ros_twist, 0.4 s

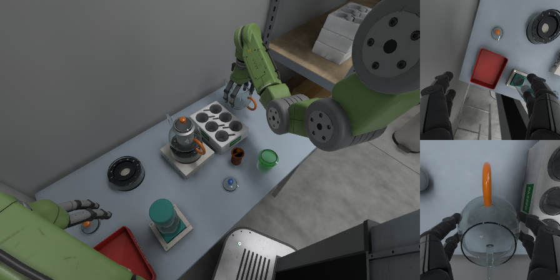R 366 -547 72, 0 0 -100, 44 90 0, 98, tips 19 -58 147, 18 55 147, -18 55 147, -18 -58 147. L 504 159 236, 0 0 -100, -13 -99 0, 126, tips 18 74 147, 18 -74 147, -18 -74 147, -18 74 147. Base. Camera 234 121 675, 21 -54 -81, -93 -38 1

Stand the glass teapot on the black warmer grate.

right_twist: {linear: {x: 0.083, y: 0.127, z: 0.154}, angular: {x: -0.01, y: -0.01, z: 0.44}}
right_gripper: {position: 0.083}
right_thumb: {thumb_x: 0.000, thumb_y: 0.000, thumb_z: 0.000}
right_index: {index_x: 0.000, index_y: 0.000, index_z: 0.000}
right_middle: {middle_x: 0.000, middle_y: 0.000, middle_z: 0.000}
right_ring: {ring_x: 0.000, ring_y: 0.000, ring_z: 0.000}
left_twist: {linear: {x: 0.000, y: 0.000, z: 0.000}, angular: {x: 0.00, y: 0.00, z: 0.00}}
left_gripper: {position: 0.126}
left_thumb: {thumb_x: 0.000, thumb_y: 0.000, thumb_z: 0.000}
left_index: {index_x: 0.000, index_y: 0.000, index_z: 0.000}
left_middle: {middle_x: 0.000, middle_y: 0.000, middle_z: 0.000}
left_ring: {ring_x: 0.000, ring_y: 0.000, ring_z: 0.000}
cmd_vel: {linear: {x: 0.000, y: 0.000}, angular: {z: 0.000}}
